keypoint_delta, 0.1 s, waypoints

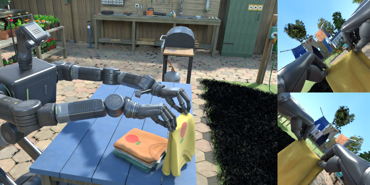R 130 469 727, 67 71 -20, 73 -68 1, 0, tips 21 41 125, 22 58 128, 5 53 127, -12 47 122, -27 49 110. L 202 469 844, 57 69 -45, -54 72 43, 0, tips 14 -38 124, 22 -54 127, 1 -52 126, -12 -47 122, -28 -49 109. Base. Camera 708, 1 42 91, 100 -2 0

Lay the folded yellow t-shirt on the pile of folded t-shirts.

R487508508501499501501499502t501544473i497469485m500486492r500500500l500501500 L487508509501498498501498498t507458475i497528486m504513493r500499500l500500500 B500499500
